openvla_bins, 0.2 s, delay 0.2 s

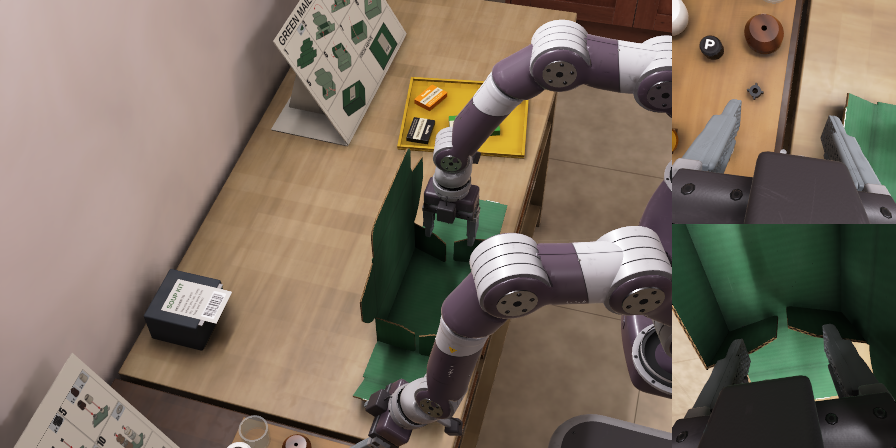R 222 16 1840, 7 66 75, -94 -21 28, 73. L 50 341 1577, -47 42 77, 34 -73 60, 80. Base. Camera 1489, -7 -66 -75

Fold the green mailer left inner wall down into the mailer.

128 128 128 128 128 128 200 131 136 145 128 127 129 218 128 128 128
